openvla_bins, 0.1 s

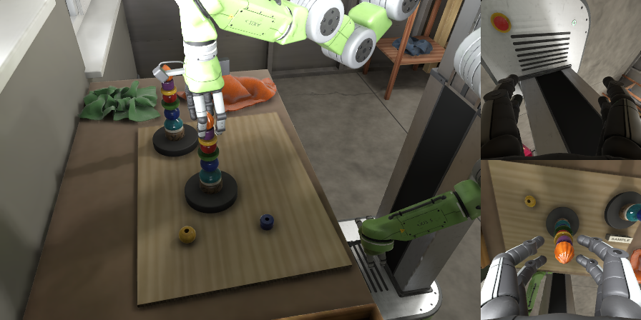R -72 -82 770, 0 75 66, -32 -62 71, 49, tips 19 -32 147, 18 33 147, -18 33 147, -18 -32 146. L 418 265 1185, 24 28 93, -18 -93 33, 126, tips 18 74 147, 18 -74 147, -18 -74 147, -18 74 147. Base. Camera 1489, 0 -75 -66

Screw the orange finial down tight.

128 128 128 128 128 128 97 128 128 128 128 128 128 128 128 128 128 128 128 128 128 128 128 128 128 255 128 128 128 128 128 128 128 128 128 128 128 128 128 128 128
